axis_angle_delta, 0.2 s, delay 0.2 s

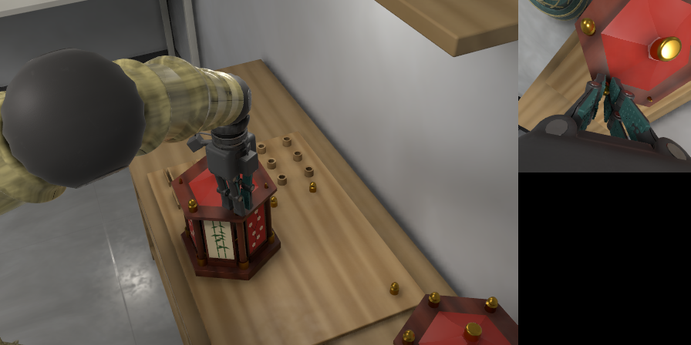R 672 -276 224, 0 -1 -100, 96 28 0, 10. Base. Camera 274 -974 974, 41 64 -65, 81 -58 -5

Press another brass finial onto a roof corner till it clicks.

position: 0.0 0.0 -0.7; rotation: -0.24 -0.95 -0.20 0.1; gripper: 2.8
base: 0.0 0.0 0.0
